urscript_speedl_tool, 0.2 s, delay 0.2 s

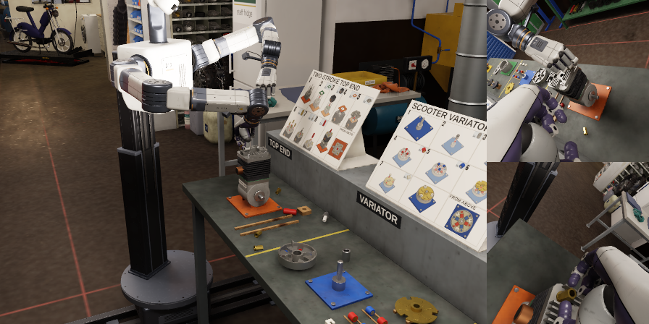R -7 573 1591, 1 100 1, -36 -1 93, 10, tips 17 29 106, 18 65 108, 6 43 74, -10 40 66, -22 39 59. L 71 465 1827, 0 100 0, 23 0 97, 15, tips 17 -26 106, 17 -68 107, 6 -43 74, -10 -40 66, -22 -40 59. Base. Camera 787, 0 36 93, 100 1 0

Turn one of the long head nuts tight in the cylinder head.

speedl(in_tool([-0.005, 0.002, 0.002, -0.02, -0.04, -1.85]), a=5) # right
rq_move(247) # right
set_thumb([0.000, -0.012, 0.001]) # right
set_index([0.004, -0.021, 0.001]) # right
set_middle([0.000, 0.000, 0.000]) # right
set_ring([0.000, 0.000, 0.000]) # right
set_little([0.000, 0.000, 0.000]) # right
speedl(in_tool([0.000, 0.000, 0.000, 0.00, 0.00, 0.00]), a=5) # left
rq_move(216) # left
set_thumb([0.000, 0.000, 0.000]) # left
set_index([0.000, 0.000, 0.000]) # left
set_middle([0.000, 0.000, 0.000]) # left
set_ring([0.000, 0.000, 0.000]) # left
set_little([0.000, 0.000, 0.000]) # left
set_base([0.000, 0.000, 0.00])
